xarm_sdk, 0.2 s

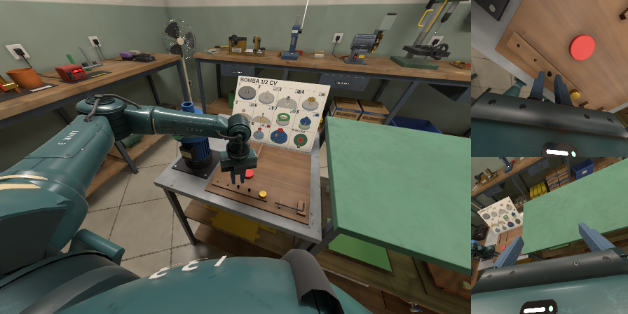R 214 -502 483, 86 4 -50, -3 -99 -14, 110. L 442 144 61, 1 0 -100, 49 -87 1, 20. Base. Head 20 42. Camera 107 29 494, 69 26 -68, 35 -94 0
right.set_servo_cartesian([214.1, -501.8, 482.9, -164.1, -58.5, -15.7])
right.set_gripper_position(850)
left.set_servo_cartesian([442.4, 143.8, 61.0, 179.7, -0.2, 29.4])
left.set_gripper_position(154)
base.move(0.0, 0.0, 0.0)
head.move(20.3, 42.5)

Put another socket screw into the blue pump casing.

left.set_servo_cartesian([442.6, 143.4, 57.0, 179.7, -0.2, 29.4])
base.move(0.0, 0.2, 0.0)
head.move(20.2, 42.4)
